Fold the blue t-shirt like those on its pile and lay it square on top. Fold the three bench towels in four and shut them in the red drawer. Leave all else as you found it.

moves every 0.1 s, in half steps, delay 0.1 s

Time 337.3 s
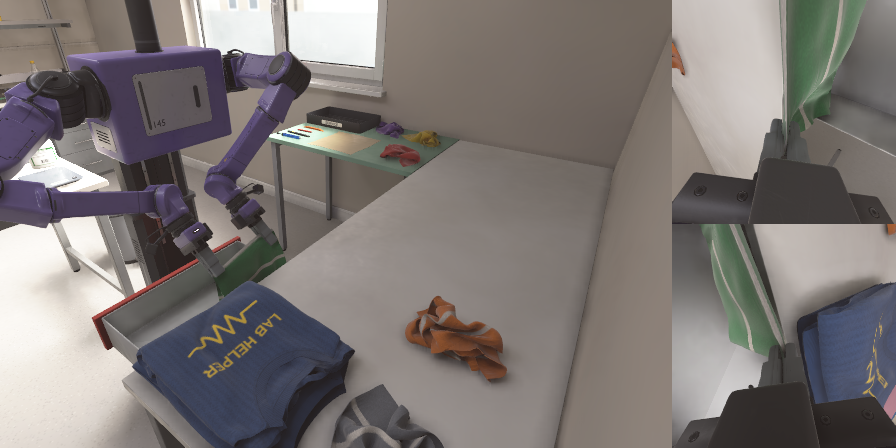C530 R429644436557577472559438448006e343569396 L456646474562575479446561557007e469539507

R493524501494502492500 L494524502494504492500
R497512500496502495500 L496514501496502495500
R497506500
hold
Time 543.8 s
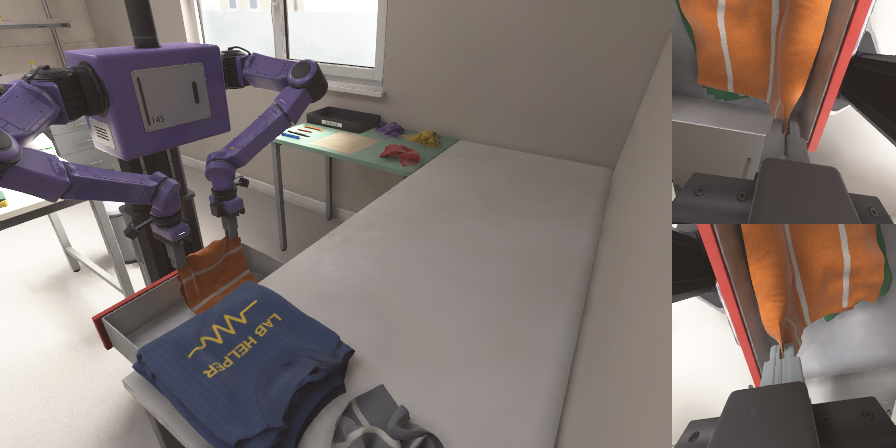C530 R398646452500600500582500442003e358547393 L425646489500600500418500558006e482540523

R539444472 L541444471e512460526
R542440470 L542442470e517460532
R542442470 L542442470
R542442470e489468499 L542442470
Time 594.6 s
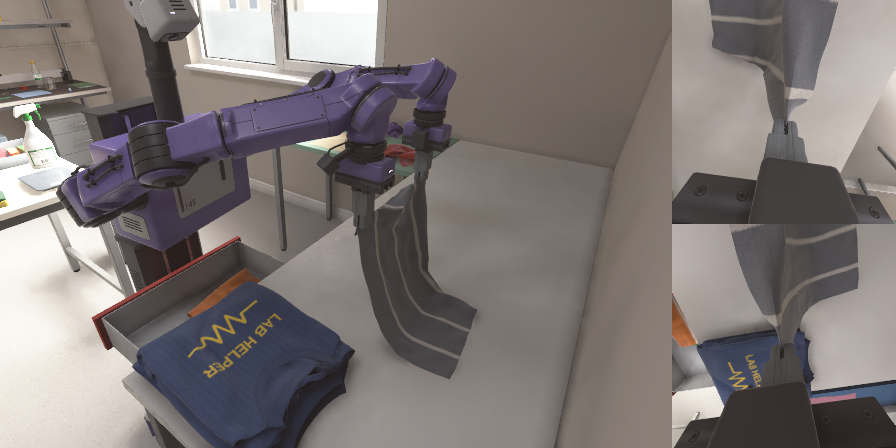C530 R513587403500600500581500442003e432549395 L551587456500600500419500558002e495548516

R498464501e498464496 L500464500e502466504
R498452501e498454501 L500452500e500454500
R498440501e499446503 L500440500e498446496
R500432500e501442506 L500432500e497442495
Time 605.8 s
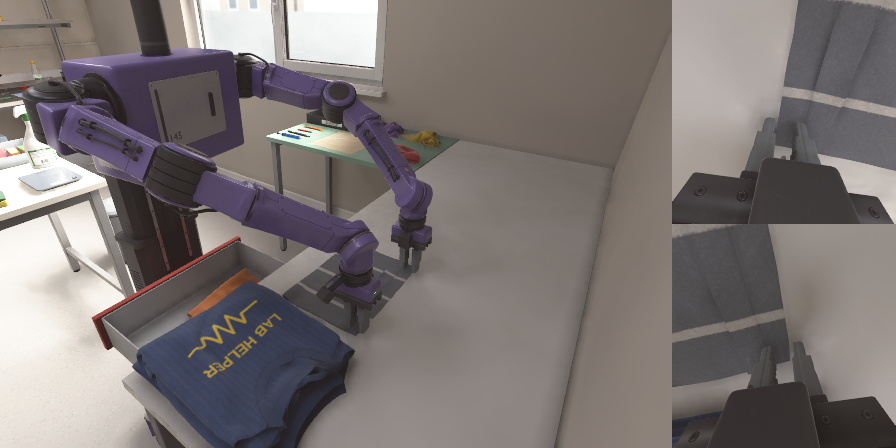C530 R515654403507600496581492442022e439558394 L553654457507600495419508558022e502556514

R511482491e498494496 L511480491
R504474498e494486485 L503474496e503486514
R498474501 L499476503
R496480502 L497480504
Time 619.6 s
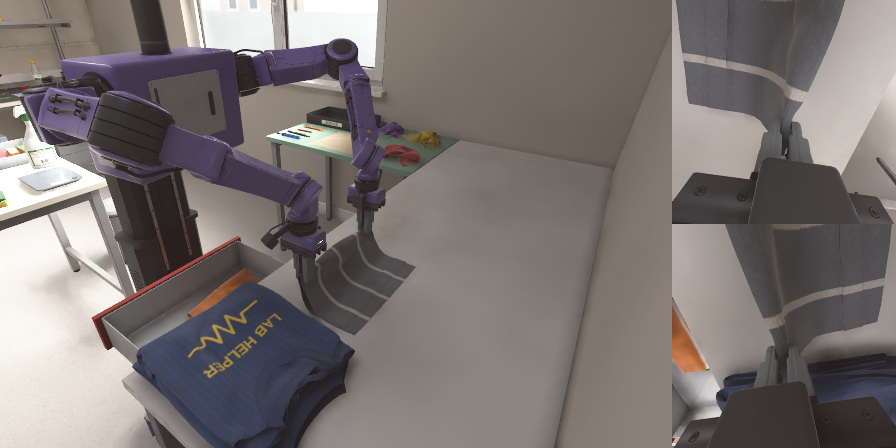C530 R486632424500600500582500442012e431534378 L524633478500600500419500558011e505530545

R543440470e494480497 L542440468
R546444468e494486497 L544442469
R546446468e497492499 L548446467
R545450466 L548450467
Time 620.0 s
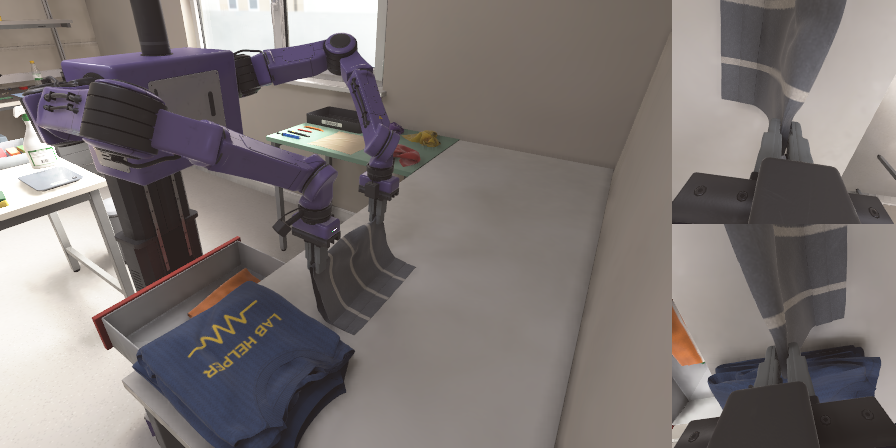C530 R494622418500600500582500442012e430531378 L532622472500600500419500558011e505527541

R545454466 L545454466
R545456466 L543458467
R546460468 L543460467
R544462469 L543464467
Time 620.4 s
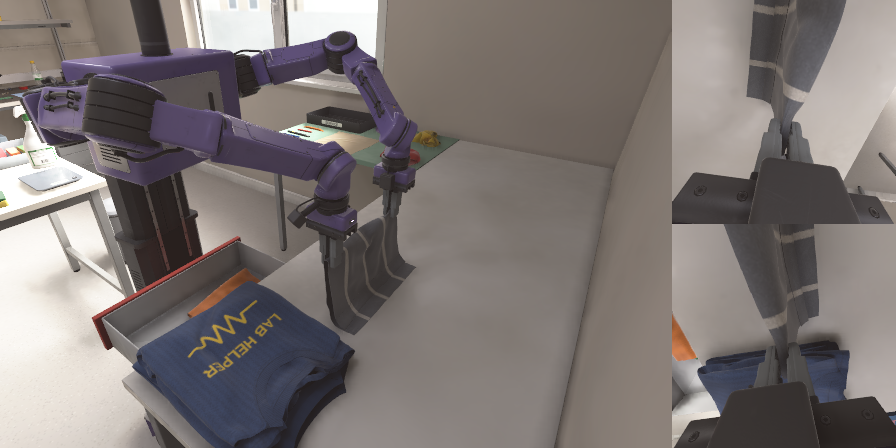C530 R501615413500600500582500442012e430529379 L539616467500600500419500558011e505526535

R541468471 L543468470
R537474473 L537474473e501510470
R530482479 L530480479
R522488486 L521486484
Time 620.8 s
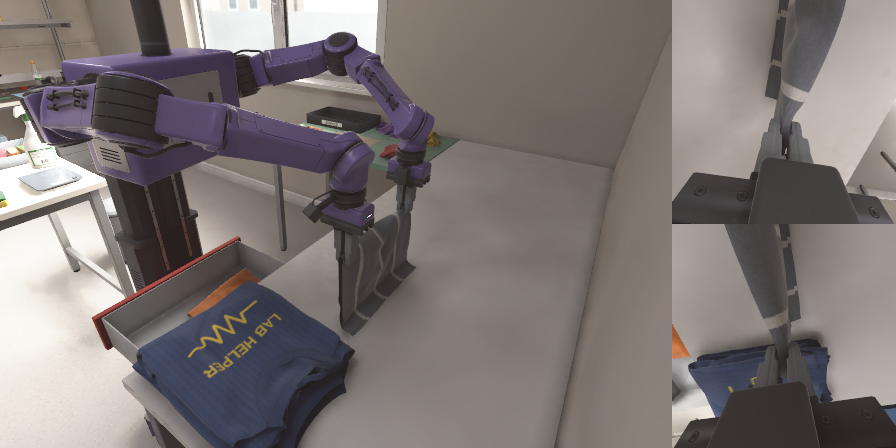C530 R508611408499600500582500442012e432530382 L546611462500600500419500558011e505527529

R511492491 L512492493
L505496497
hold
hold
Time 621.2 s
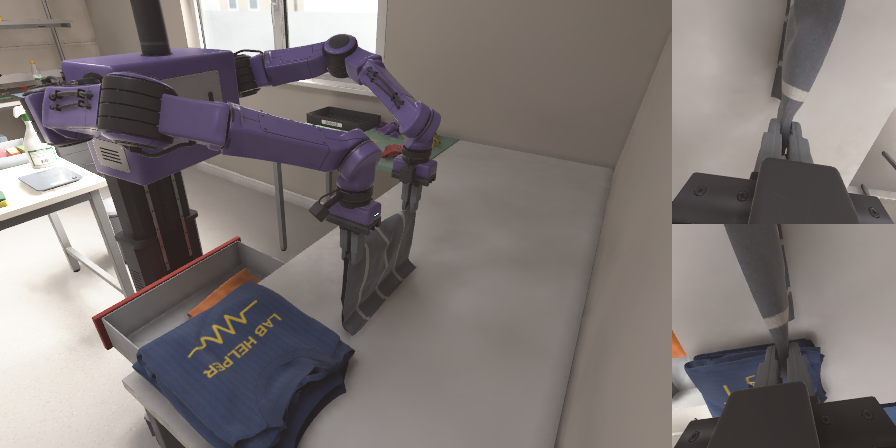C530 R509610407500600500582500442012e433530382 L548610461500600500419500558011e505527528

R500500500
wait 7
R495500503 L495502503
R490502508e493502492 L490504508
R482506512e491502489 L483506514
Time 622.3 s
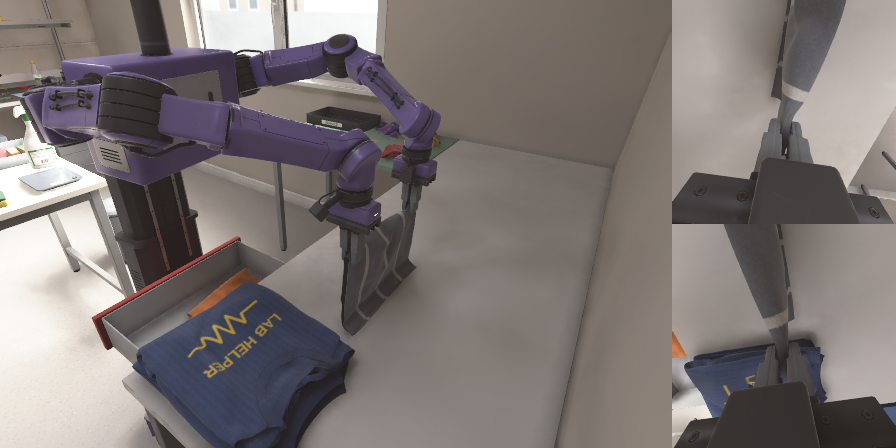C530 R509610407500600500582500442012e433530382 L548610461500600500419500558011e505527529

R473512517 L474510519
R465518524 L466516526
R461522528 L461522528
R456526531 L457526530
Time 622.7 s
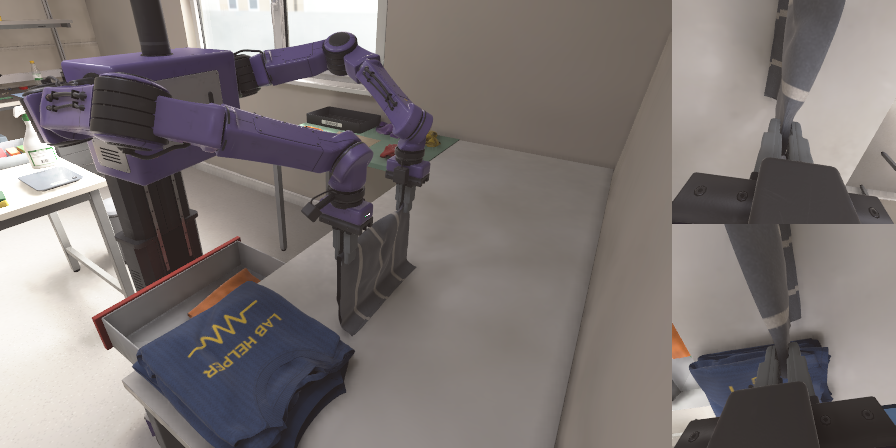C530 R504612411500600499582500442012e431529380 L543612465500600500419500558011e505526534

R454532532 L454532532501500502500
R452540533e491506489 L453538535
R451546536e494512489 L451546536e499510535
R451550536 L451550536e500516537
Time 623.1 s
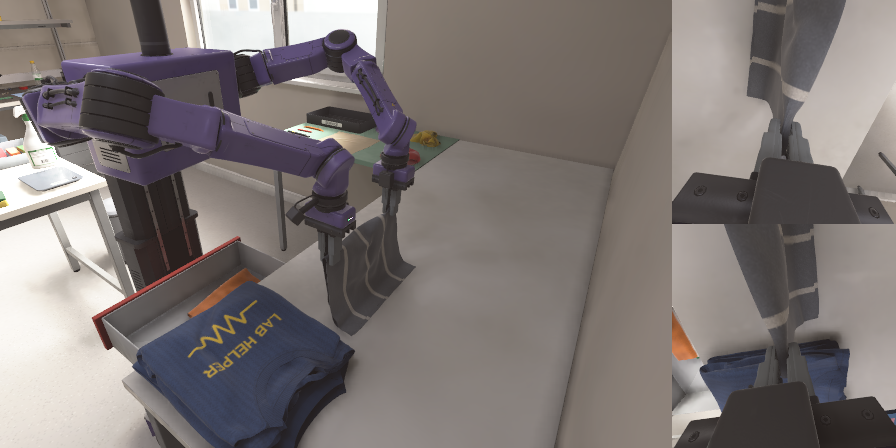C530 R496618416500600499582500442012e429529378 L535618471500600500419500558011e504526540

R451552536 L450554537
R452554533 L453554535
R452554533 L454554532
R456554531 L456554531
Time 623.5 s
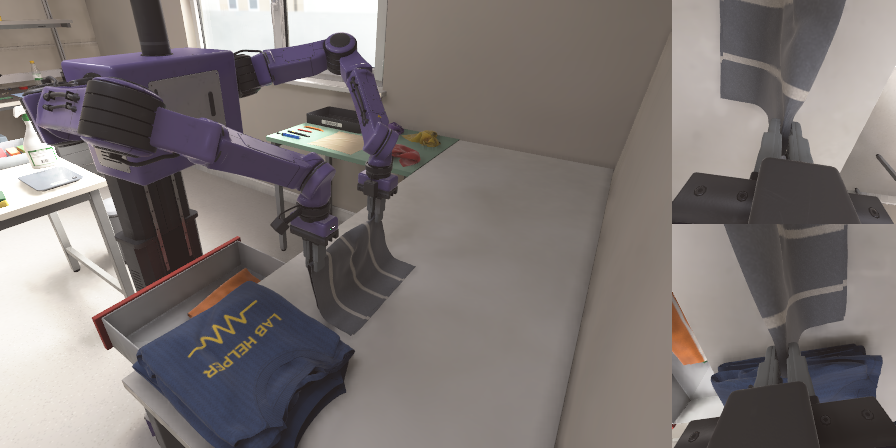C530 R487628423500600499582500442012e430532378 L526628477500600500419500558011e504528545

R457554530e506522503 L457554530
R459556529e506526503 L459556529
R461554528 L461554528
R463552527 L463552527
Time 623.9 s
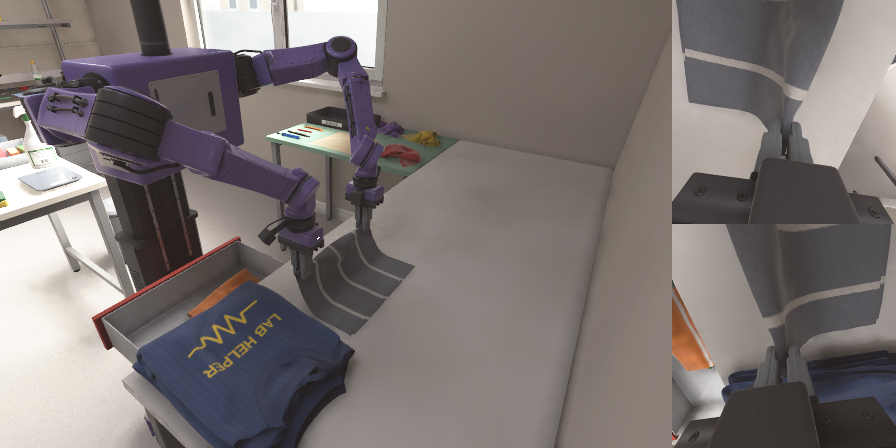C530 R479639429500600500582500442012e431536379 L518639483500600500419499558011e505531547

R465546524 L466546526
R469542522 L469542522e501522506
R470538521 L470538521
R474536519 L474536519
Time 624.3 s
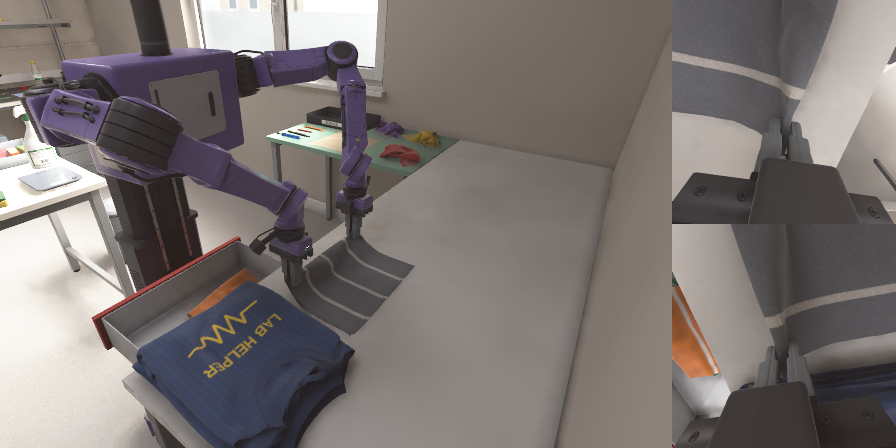C530 R474646432500600500582500442012e433539381 L512646487500600501419499558011e505535548

R475534516e505522504 L476534518
R478528514 L478528514
R483522511 L482522512
R487516509 L487516509
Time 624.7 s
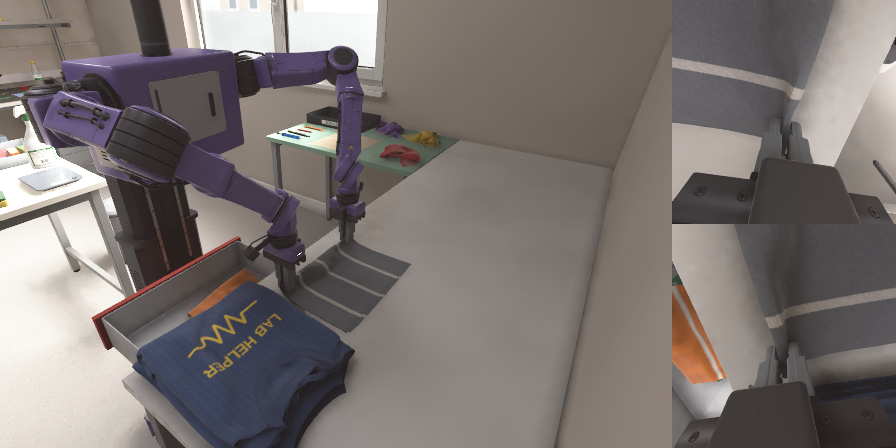C530 R469652435500600500582500442012e434542382 L508652490500600500419500558011e505537549

R490512508 L490512508
hold
R498502501 L498502501
hold
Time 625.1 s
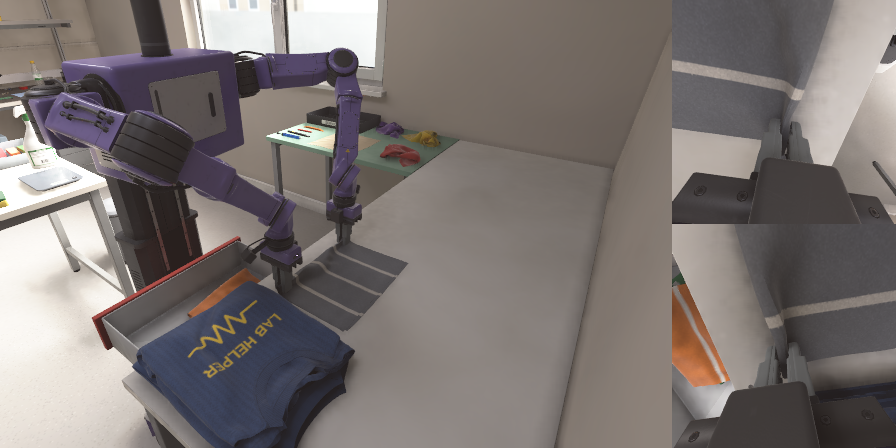C530 R468654436500600500582500442012e435543383 L507654491500600500419499558011e505538549

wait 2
R498500501500500500506 L498500501500500500508
R496502502 L496502502
R495502503500500500510 L495502503500500500510
R495504503500500500505 L495502503500500500505
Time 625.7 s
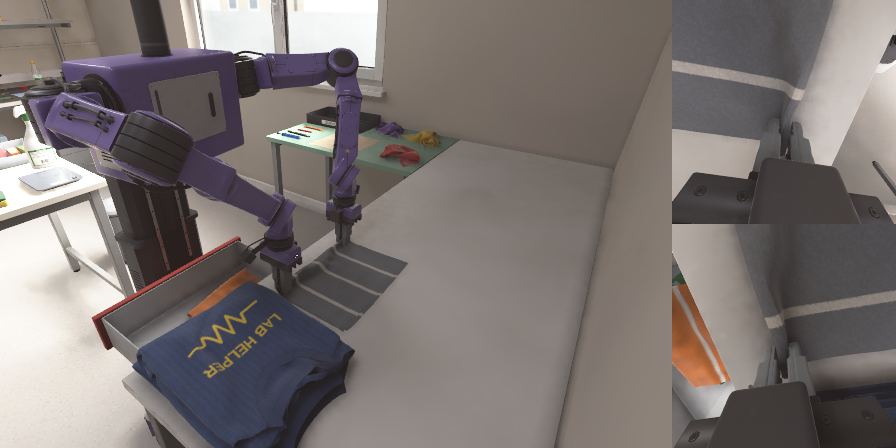C530 R468654436500600500582500442023e435543383 L507654491500600500419499558023e505538549

R494504506500500500503 L495502503500500500503
R494504506 L494504506
R490502508 L492504507500500500507
R485502510 L485502510
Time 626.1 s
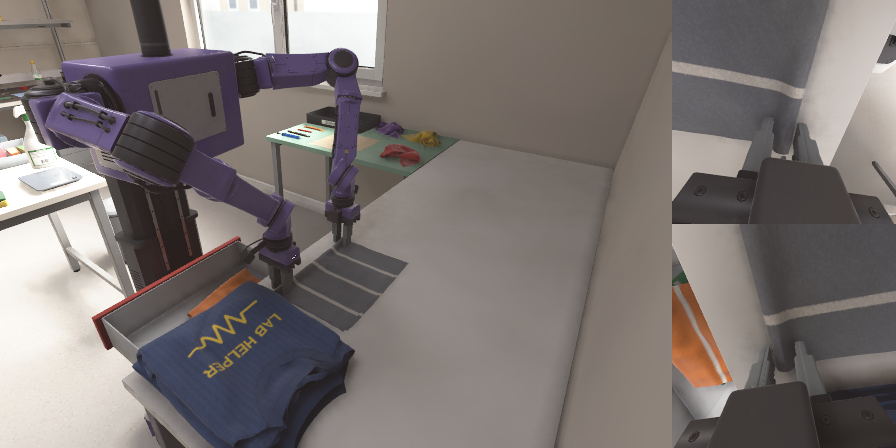C530 R467655437500600500582500442026e435544383 L505654492500600500419499558026e505538549

R480500513 L480502513
R476500515 L476500518
R476500518e500502500 L474500519
R477494517500500500503 L479494516500500500503e495498523
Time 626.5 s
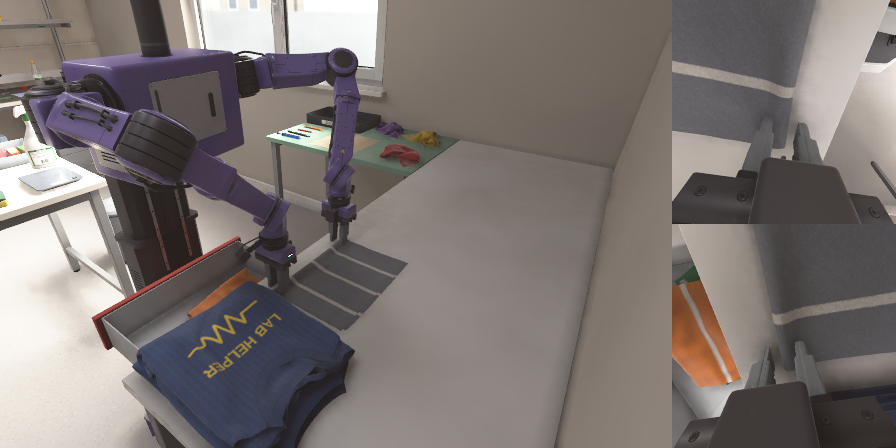C530 R463655440500600500582500442026e435543384 L502655494500600500419500558026e504538551

R482488512 L482488512
R488478507 L489478509
R495472503 L495472503
R498474501 L498474501
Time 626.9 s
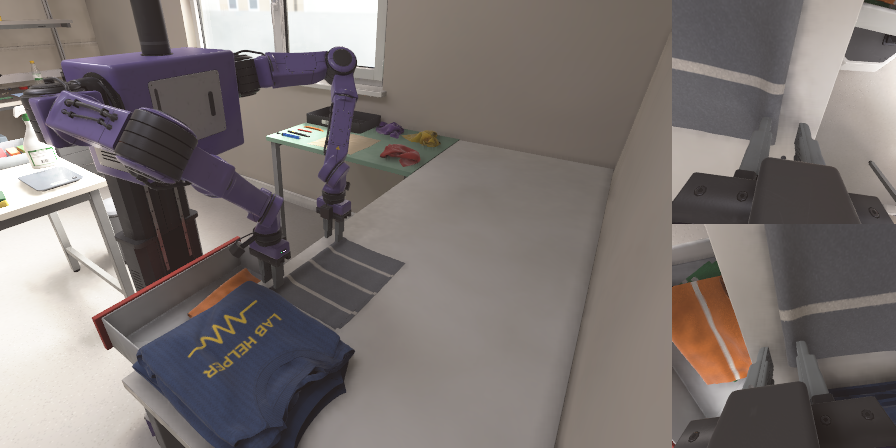C530 R460652442500600500582500442029e435541384 L499652496500600500419500558029e503536555

R500480500 L500480500
hold
hold
hold
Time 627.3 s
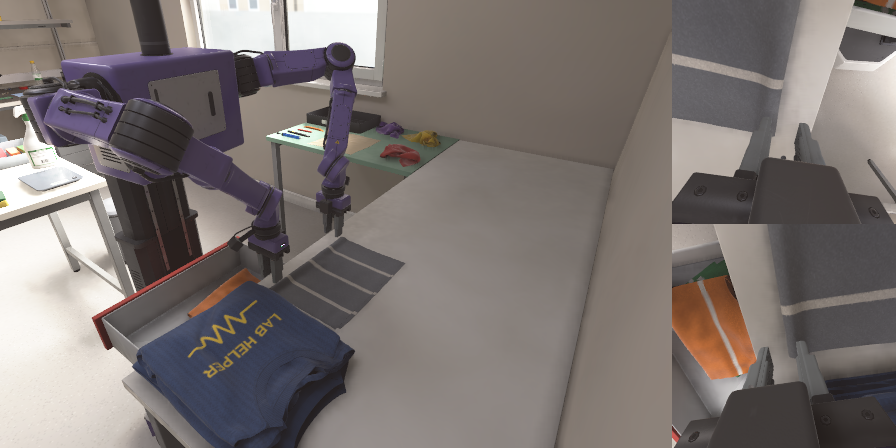C530 R460649442500600500582500442029e435539384 L499649496500600500419500558029e503535556

R505496497500500500503 L505494497500500500503
R510490492500500500505 L510490492500500500505
R517482489 L516482487
R521478484500500500505 L521478484500500500505
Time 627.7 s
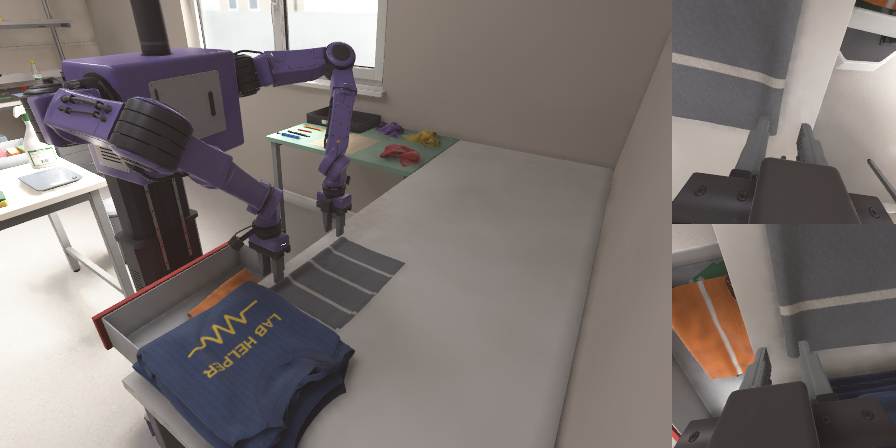C530 R461648441500600500582500442034e435538383 L500648496500600500419499558034e503534555

R528472480 L528472480
R531468478500500500503e487488484 L531468478500500500503
R531468478 L530468476
R528472480 L527472478
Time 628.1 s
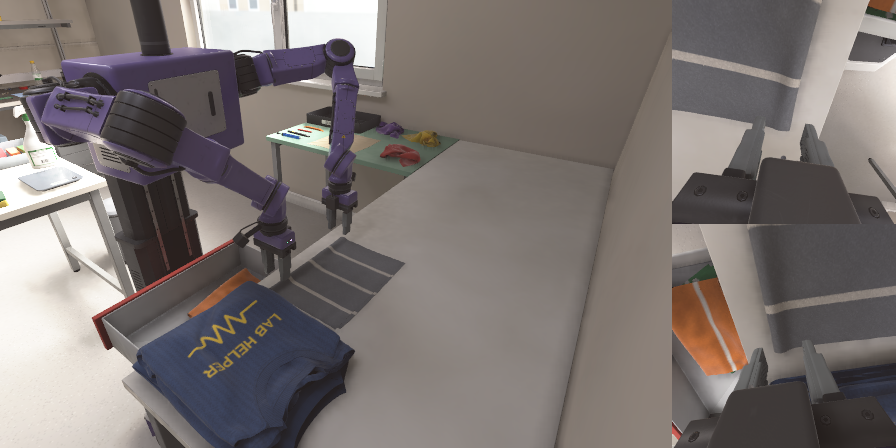C530 R466643438500600500582500442042e433535381 L505643492499600500418499558042e503531554

R521478484 L521478484
R515484490 L515484490
L508490493
R505496497
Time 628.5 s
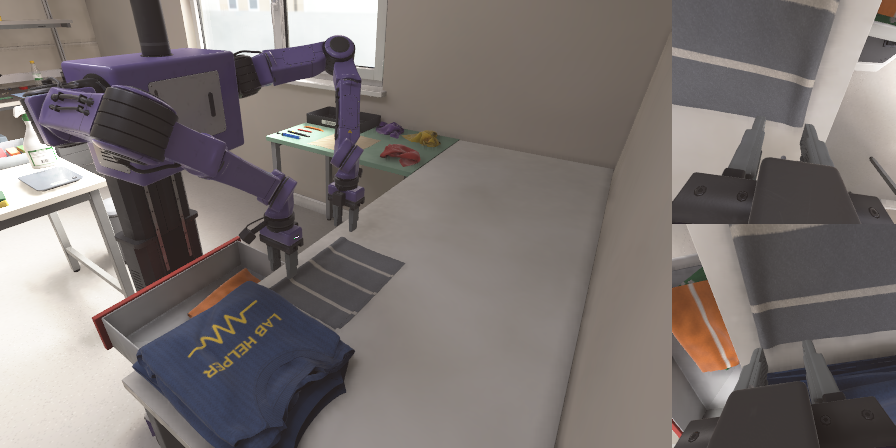C530 R470639435500600500582500442042e432534380 L509639489499600500419499558042e503530553

hold
hold
hold
R505498497500496500500 L497500499500496500500
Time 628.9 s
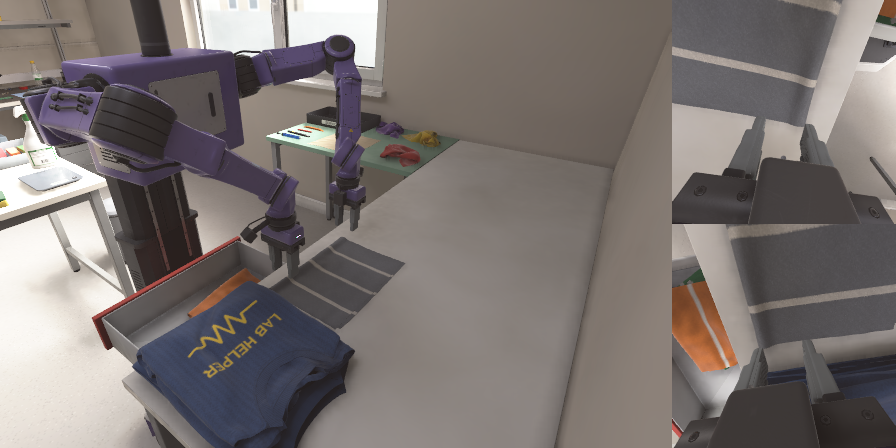C530 R470639435500600500582500442042e432534380 L509639489500600500419499558042e503530553

R511496491500490500500 L494498497500490500500
R524494485500482500500 L489496492500484500500
R532494480500476500500 L484494488500478500500e502498495
R541494475502470499500 L478494485500472500500
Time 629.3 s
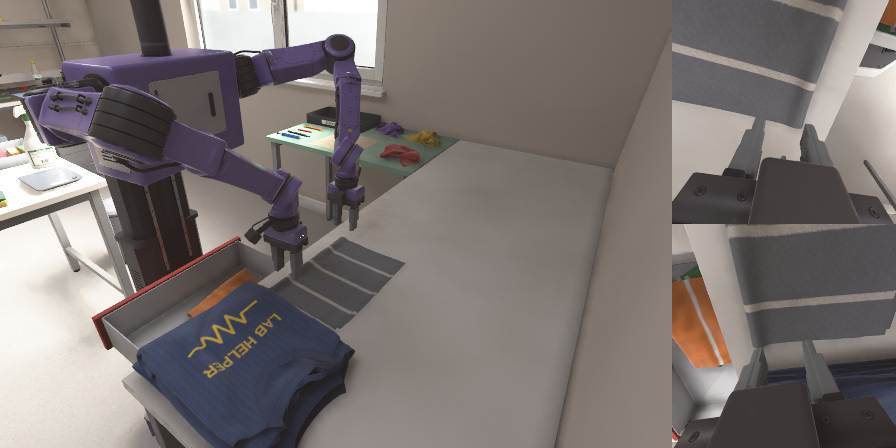C530 R474638433500600500587500450042e431534379 L507638488500600500414499551042e503529552

R545494473502464499500 L474496482500466500500
R545494470500462500500e496518493 L472496479499464498500
R544494471500462500500e496522493 L472496474499462498500
R544496471500462500500 L470496471500464500500
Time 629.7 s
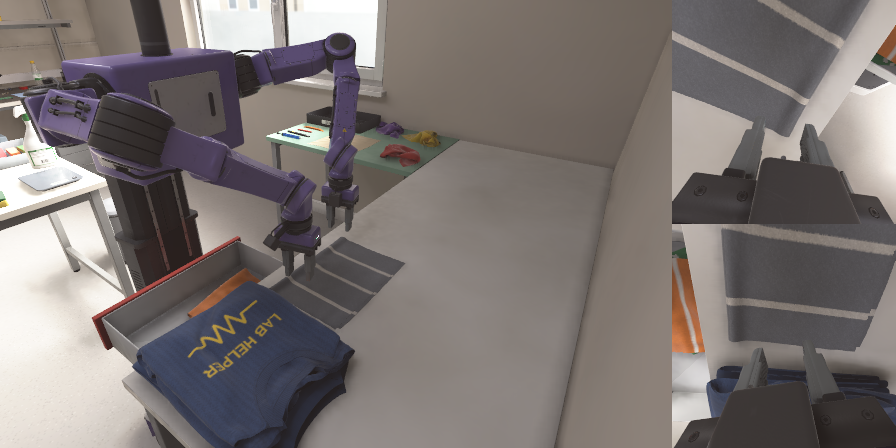C530 R482637428500600500596500471042e431537378 L503638484500600500405500531042e504528548

R540498473500460500500 L469498469500464500500
R538498474500460500500 L468498467500464500500e505496463
R535498476500460500500 L468500467500464500500
R531498478499462498500 L467500465500464500500
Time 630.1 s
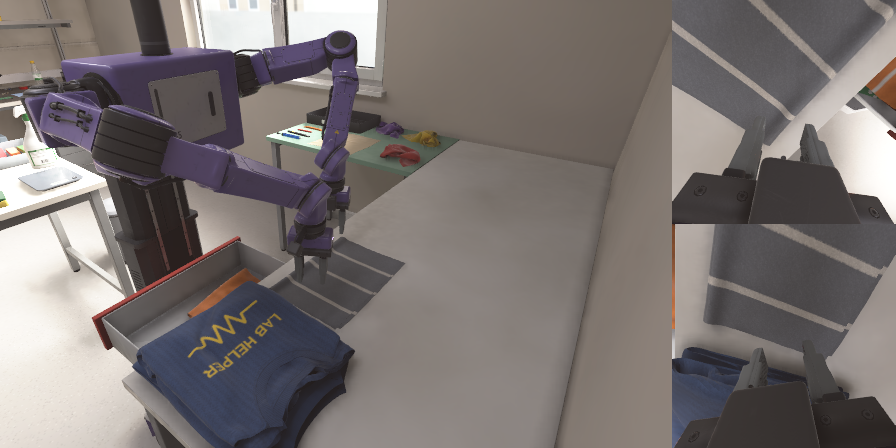C530 R489637423499600500600501495042e431540378 L497637479500600500400500509042e505527541

R530500479501462497500 L467500461498464501500
R525500479501462497500 L468498458500462500500
R523502480502462499500e499520498 L467500457500462500500e500498450
R521504484500464500500e499520498 L466502455499462498500e498500446
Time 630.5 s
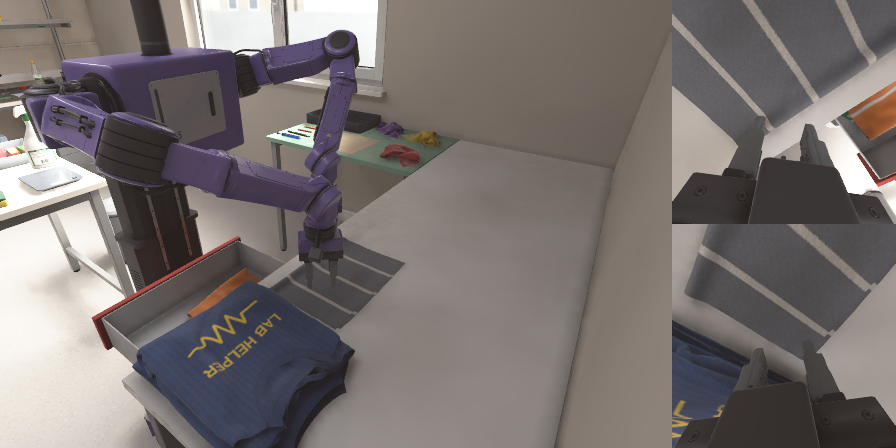C530 R493637420500600501598500519042e431543378 L492637472500600500401501486042e505525532

R521506484501464497500 L465506453499462498500e496502443
R521506484501464497500 L461508451499462498500e493504433
R517510481501464497500 L460510449500460500500e490504432
R517512481501464497500 L457510444500460500500e487508432
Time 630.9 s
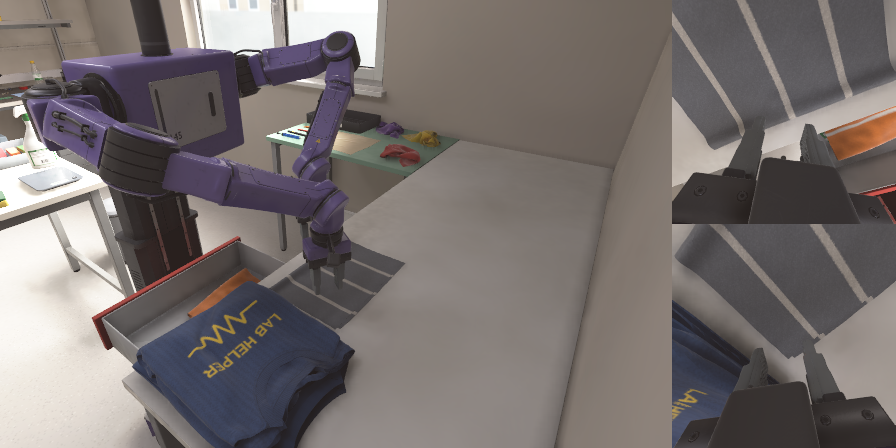C530 R497638417500600501591499540042e431546379 L485639463501600500407501463042e504526520

R513516482501464497500 L458512441502462499500e484508429
R513516482501464497500 L456514440501462497500e479510425
R511518483501464497500 L455518438501462497500e475514422
R507520484501464497500 L451518436499460498500e472518424
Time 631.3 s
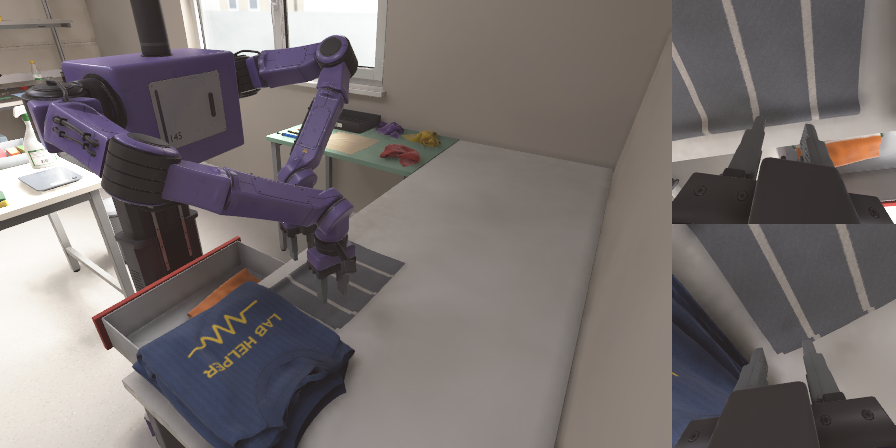C530 R500641413501600502580498560042e430550378 L477641452502600502419503442042e500528507

R506520485499464498500 L450520434500462500500e468522426
R505520488499468498500 L452518437500464500500e468524433
R505518488501472497500 L457516444500470500500
R501514493502478499500 L469512456499476498500
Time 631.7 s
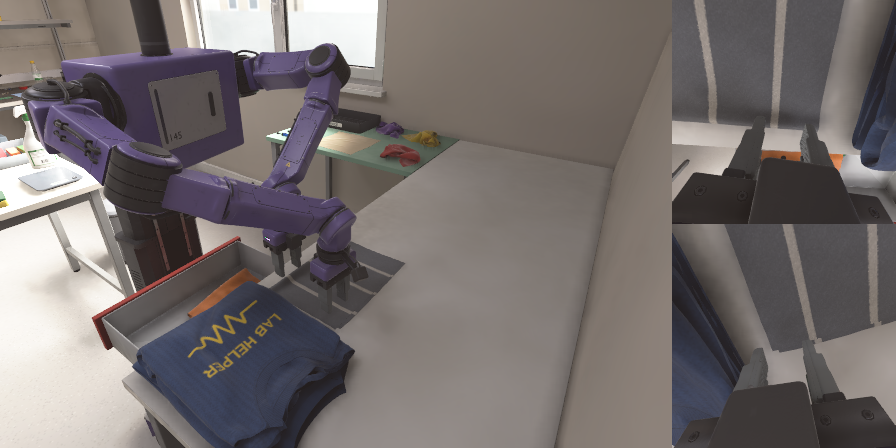C530 R501644411502600503566497575042e430553379 L469644441502600503434504425042e495532494

R499512494502484499500 L477510467499482498500
R499506498500490500500 L487506480
hold
hold
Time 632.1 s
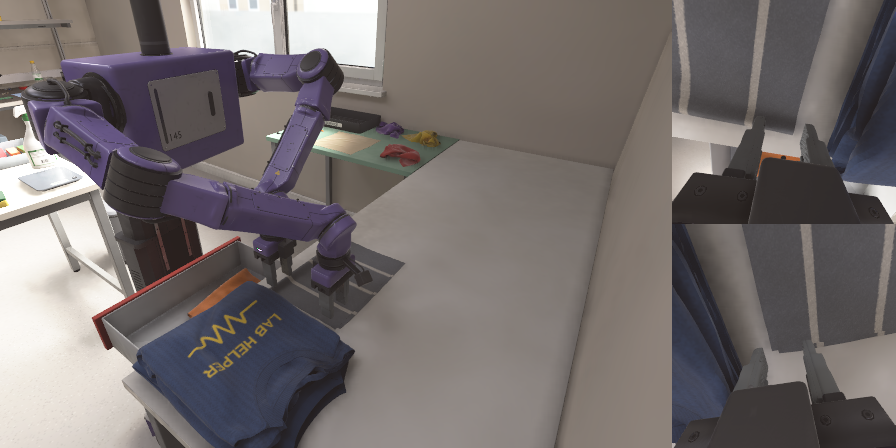C530 R500646410502600503560496580042e430554379 L466646436503600503440504420042e491533489

hold
hold
hold
R500502500 L500504500
R500506500500500500503 L503508501
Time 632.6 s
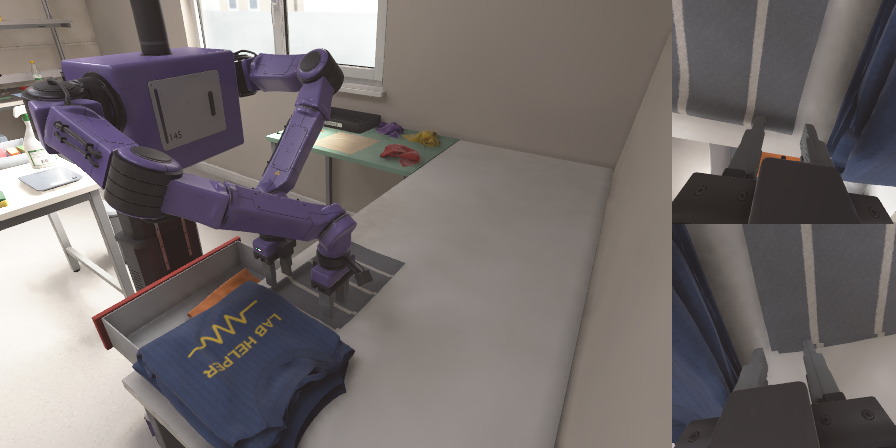C530 R500646410502600503560496580042e430555379 L466646436503600503440504420042e491533489

R500514500 L503514501
R500518500 L504518500
R500524500 L504522498
R502526499500500500503 L504526498
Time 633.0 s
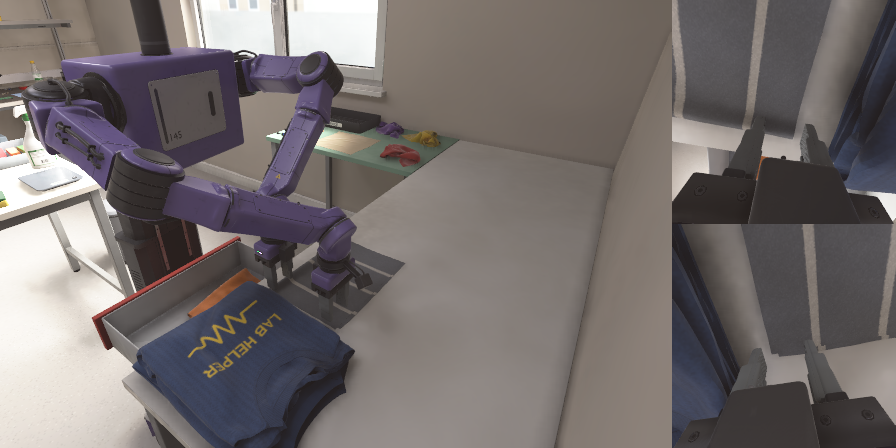C530 R500649410502600503560496580045e430556380 L467649436503600503440504420042e491536489

R503528501 L504528498
R502528499 L505528497e501530497
R500526500e499522507 L504526498e500526500
R500522500 L505522497
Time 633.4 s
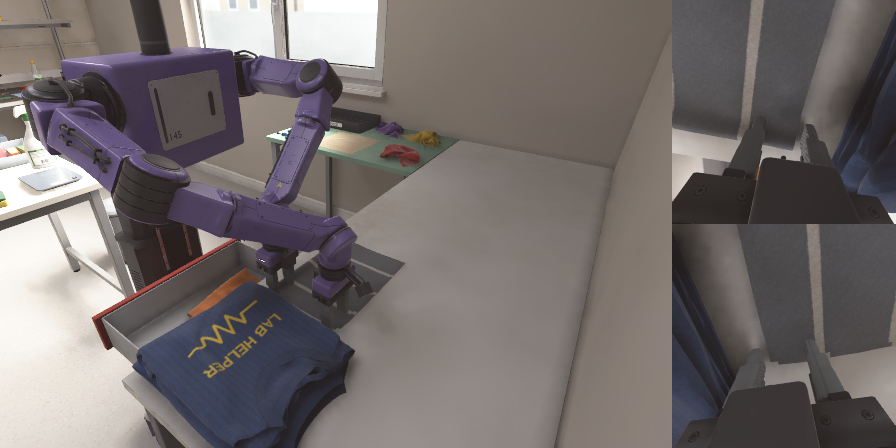C530 R501654410501600503560497580048e431559382 L467654436502600503440504420042e491540488

R499520503 L502518499
R502512499 L502512499
hold
L500504500
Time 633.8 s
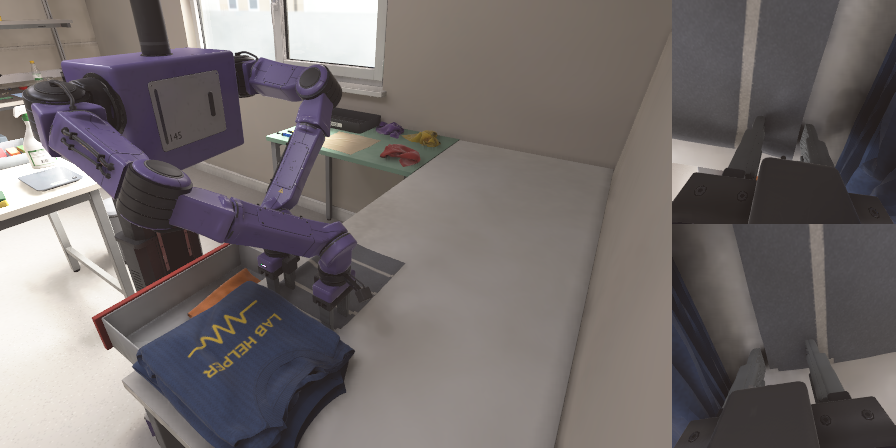C530 R501656410502600503560496580048e431561383 L468656435503600503440504420042e491542488

hold
hold
R501504502500500500495 L504504503500500500495
R503504505500500500487 L505504504500500500489
R505504509 L506504506
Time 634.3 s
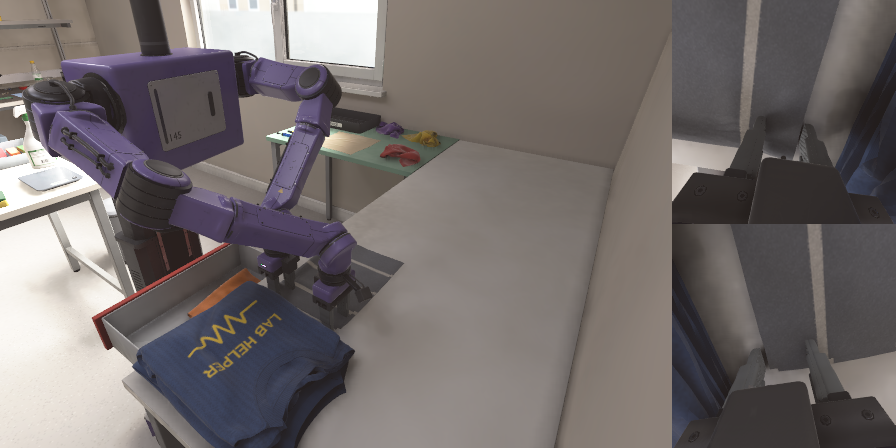C530 R501656411502600504560496580036e431561383 L468656436503600503440504420032e491542488

R505504509498500501492 L507504508500500500492
R505504509 L507504508
R506504506498500501493 L505504509501500502494
R507506508 L505504509
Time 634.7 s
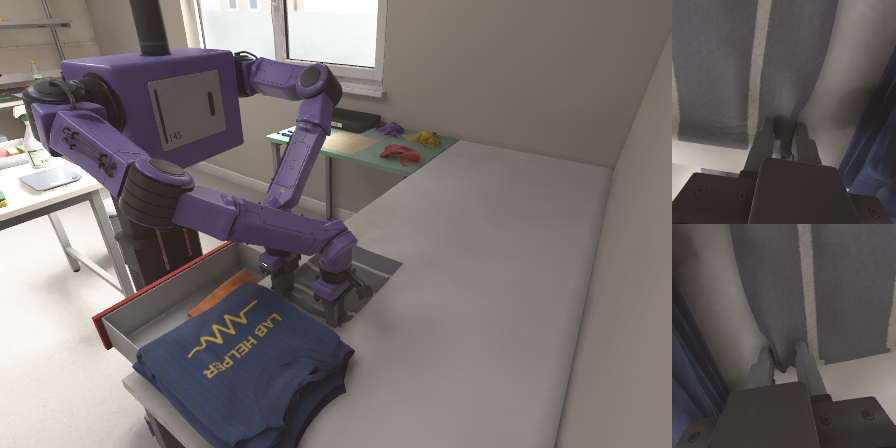C530 R502656412502600503560496580021e432561384 L469656437503600503440504420019e491541489

R506506506501500502493 L505504509501500502493
R507506508 L505504509
R506506506500500500494 L505504509500500500495
R507506508 L505504509
